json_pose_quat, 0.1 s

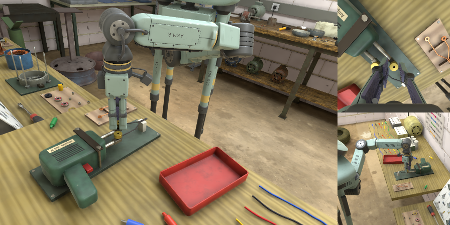R 721 -30 973, 0 0 -100, -91 -42 0, 26. Camera 1180 226 1336, -82 -21 -53, -31 95 11
{"arm": {"position": [0.721, -0.030, 0.973], "rotation": [0.001, -0.844, 0.537, 0.001], "gripper": 0.026}}

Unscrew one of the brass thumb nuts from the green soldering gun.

{"arm": {"position": [0.721, -0.030, 0.972], "rotation": [0.001, -0.717, 0.697, 0.001]}}
